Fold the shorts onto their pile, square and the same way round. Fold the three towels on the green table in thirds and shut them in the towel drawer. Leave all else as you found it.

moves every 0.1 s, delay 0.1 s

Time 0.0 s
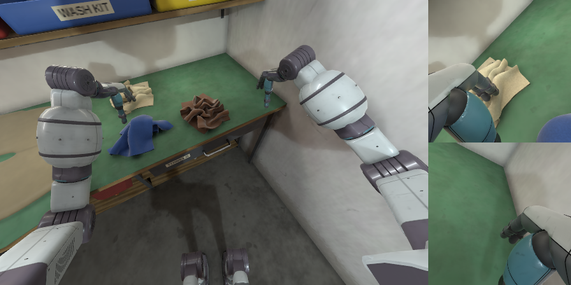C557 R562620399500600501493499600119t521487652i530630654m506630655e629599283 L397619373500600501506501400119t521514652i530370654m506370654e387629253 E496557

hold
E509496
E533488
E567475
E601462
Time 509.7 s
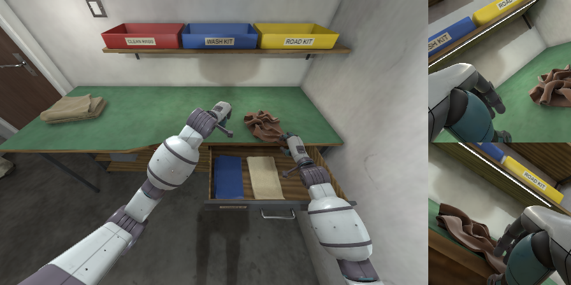C548 R593648375500569573500427569027t521531653i530581655m506577655e606646205 L513616385517588544467547418032t521468653i530416655m506415654e423640272 E500549

R500497498t500505500i500495500m500494500
R501498498t500505500i500495500m500494500
R500498499t500505500i500494500m500494500
R500498499t500505500i500494500m500494500
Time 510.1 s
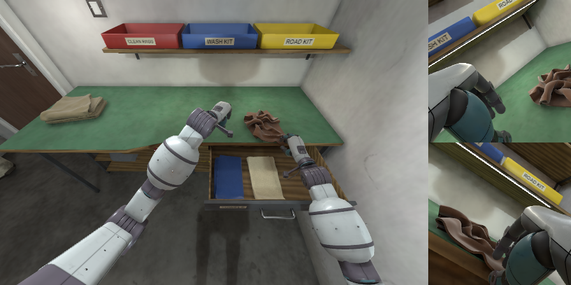C548 R593647374500569573500427569015t522537653i530575655m506570655e607645204 L513616385517588544467547418032t521468653i530416655m506415654e423640272 E500549

R500497499t500505500i500494500
R500498499t500505500i500494500m500494500
R500498499t500505500i500494500m500495500
R500498499t500505500i500494500
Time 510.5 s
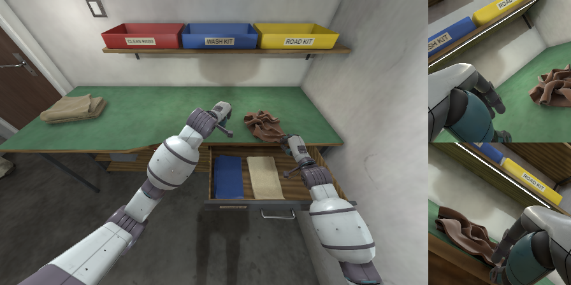C548 R593646374500569573500427569002t522543653i530568655m506563655e607645204 L513616385517588544467547418032t521468653i530416655m506415654e423640272 E500549

R500498499t499506500i500493499m500498499
Rt499506500
Rt500506500
Rt500507499
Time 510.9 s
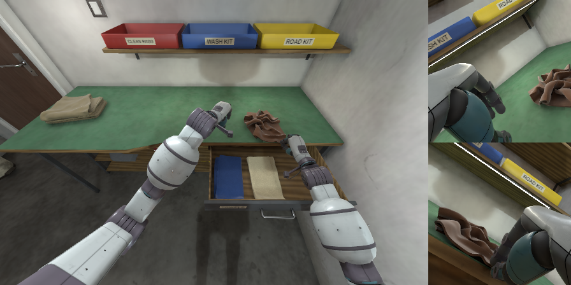C548 R593646374500569573500427569000t521548654i530562655m506561654e607645204 L513616385517588544467547418032t521468653i530416655m506415654e423640272 E500549

Rt500504499
Rt501515495i499489496m500496498
Rt503527489i498481492m501491496
Rt505535484i498476489m501489494
hold
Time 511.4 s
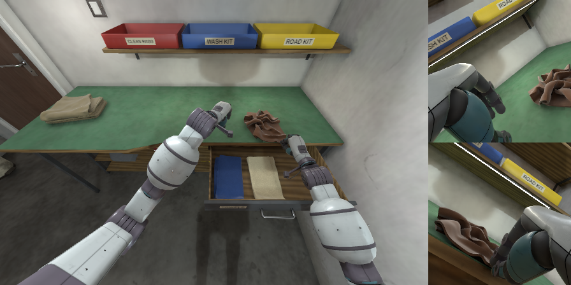C548 R593646374500569573500427569000t520551654i531561654m506559654e607645204 L513616385517588544467547418032t521468653i530416655m506415654e423640272 E500549

hold
Rt506533484
hold
Rt506532485i499479490m502493495
R500500498t505516492i499492496m501503499
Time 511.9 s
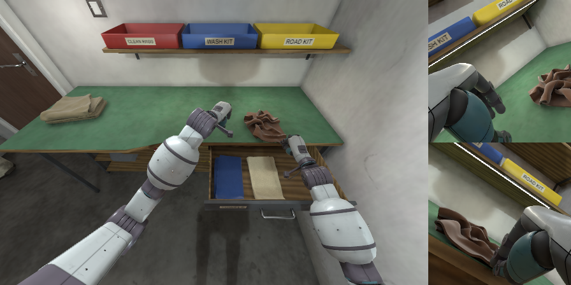C548 R593646374500569573500427569000t519552653i530561654m505558653e607645204 L513616385517588544467547418032t521468653i530416655m506415654e423640272 E500549

R500500496499500500500t503488500i500517502m499520502
R500499494498501500500t502475501i501527501m499534504
R500499494497501500500t502475502m499527502
R500499494497500500500t500480501i500518499m501515499
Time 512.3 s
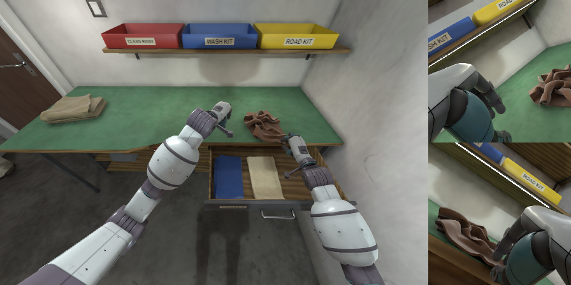C548 R593645372500570571501429570023t521538653i530580656m505583656e607645203 L513616385517588544467547418032t521468653i530416655m506415654e423640272 E500549

R500499496497499499500i500508499m501505498
R501499497497500499500
R500498499498500500500
R500498500498500500500
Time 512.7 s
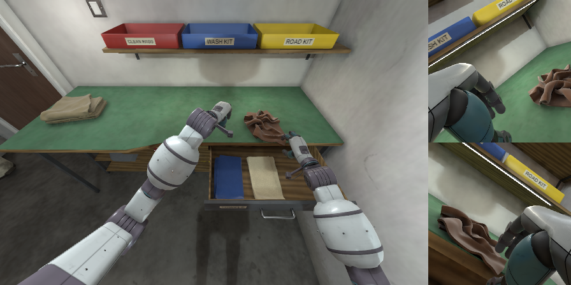C548 R593645370501573569500431573047t521525653i530592655m506592654e610644202 L513616385517588544467547418032t521468653i530416655m506415654e423640272 E500549

R500498501497500500500
R500498502497500500500
R500497503497500500500
R500497505497500500500
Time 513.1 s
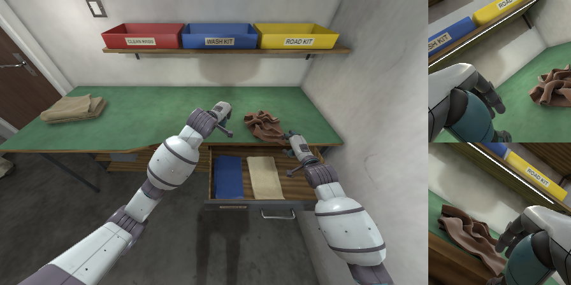C548 R593644371501575566500434575047t521524653i530592655m506592654e612643204 L513616385517588544467547418032t521468653i530416655m506415654e423640272 E500549

R500496507497500500500
R500497508
R500497507498500500500
R500498505
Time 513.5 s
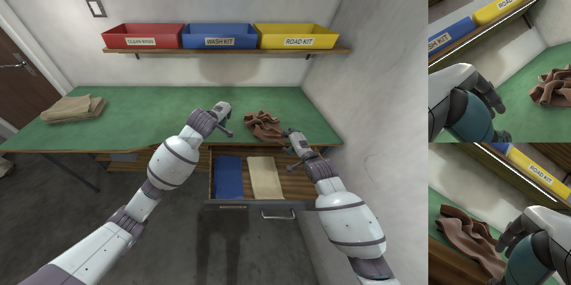C548 R593643373501578563500437578047t521524653i530592655m506592654e614642208 L513616385517588544467547418032t521468653i530416655m506415654e423640272 E500549

R500498504499500500500
hold
hold
Ri500499500m500499500
